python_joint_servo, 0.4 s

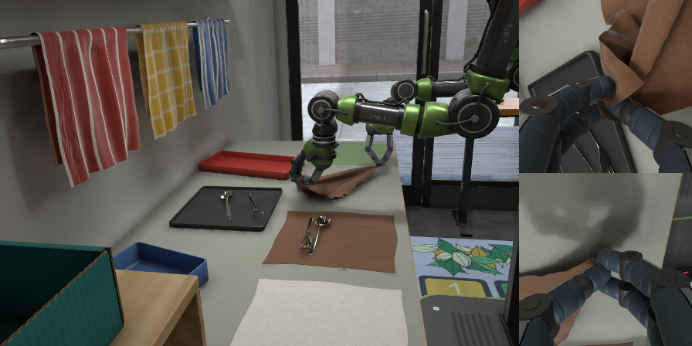R joints -7 -26 116 14 -48 -169, 360 -107 44, -1 34 -94, -100 2 1, 0, tips 0 -4 145, 12 2 148, -12 0 146. L joints -6 6 92 0 -97 -26, 585 141 73, 57 -36 -74, -63 39 -67, 0, tips 0 7 146, 12 -3 147, -12 -2 147. Torso joints 678. Base. Camera 381 1334 515, 24 -91 -33, -97 -24 -6
right.servo_j([-0.122, -0.458, 2.032, 0.237, -0.845, -2.950])
right.gripper.move(0.000)
right.move_thumb(0.000, -0.004, 0.145)
right.move_index(0.012, 0.002, 0.148)
right.move_middle(-0.012, 0.000, 0.146)
left.servo_j([-0.097, 0.113, 1.610, 0.008, -1.692, -0.462])
left.gripper.move(0.000)
left.move_thumb(0.000, 0.007, 0.146)
left.move_index(0.012, -0.003, 0.147)
left.move_middle(-0.012, -0.002, 0.147)
torso.move(0.678)
base.move(0.000, 0.000, 0.000)

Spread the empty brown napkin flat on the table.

right.servo_j([-0.107, -0.472, 2.037, 0.252, -0.841, -2.974])
right.move_thumb(0.000, 0.012, 0.136)
right.move_index(0.012, -0.012, 0.140)
right.move_middle(-0.012, -0.013, 0.140)
left.servo_j([-0.097, 0.114, 1.592, 0.008, -1.674, -0.462])
left.move_thumb(0.000, -0.012, 0.136)
left.move_index(0.012, 0.012, 0.140)
left.move_middle(-0.012, 0.013, 0.140)
